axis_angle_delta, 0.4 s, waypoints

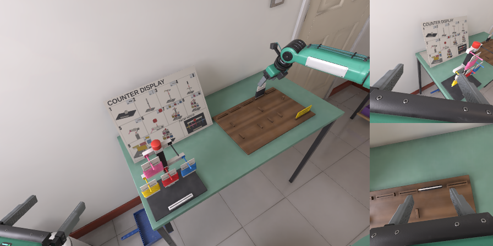R 770 -478 911, 42 3 -91, 8 -100 0, 73. L 479 409 1101, 79 -46 -40, -53 -84 -9, 110. Base. Camera 196 164 1515, 64 -21 -74, -42 -90 -11

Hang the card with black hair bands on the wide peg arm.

right position: 0.2 0.2 -0.3
left position: 0.0 0.0 0.0
base: 0.0 0.0 0.0
